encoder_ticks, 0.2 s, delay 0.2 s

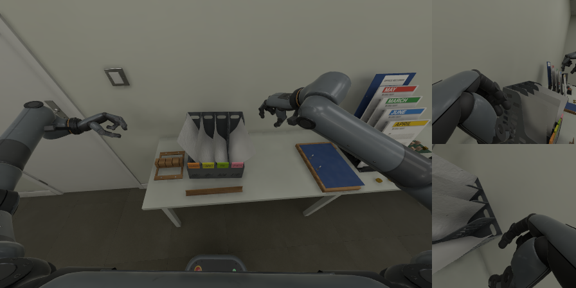R joints 30 69 -23 129 55 -66 18, 574 -204 396, 25 -10 -96, 80 59 15, 28, tips 17 16 123, 26 77 125, 6 44 75, -13 40 67. L joints 32 65 -16 53 142 -87 -40, 570 406 331, -16 -80 -57, -81 44 -39, 22, tips 16 -27 123, 25 -66 124, 6 -66 125, -13 -40 66. Torso joints 749. Base. Head 1 48. Camera 129 0 742, 67 1 -74, 1 -100 0
2394,2835,1786,3512,2679,1298,2248,28,17,16,123,26,77,125,6,44,75,-13,40,67,2417,2793,1869,2649,3667,1060,1596,22,16,-27,123,25,-66,124,6,-66,125,-13,-40,66,749,0,0,2048,2054,2593

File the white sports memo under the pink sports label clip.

2076,2931,2089,3650,2768,1335,2209,28,17,16,123,26,76,125,6,44,75,-13,40,66,2420,2791,1868,2644,3664,1058,1595,22,16,-27,123,25,-66,124,6,-66,125,-13,-40,67,749,0,0,2048,2054,2593
